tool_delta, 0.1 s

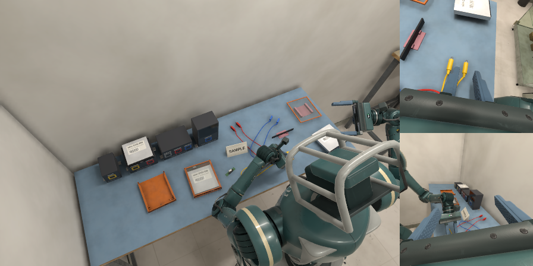R 515 865 628, -100 7 3, 0 -37 93, 110. L 378 1140 602, 65 70 28, 41 -1 -91, 28. Base. Camera 1196, -3 83 55, 100 4 0

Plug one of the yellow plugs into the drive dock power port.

R500500500 L496500523500500500500 B500500500
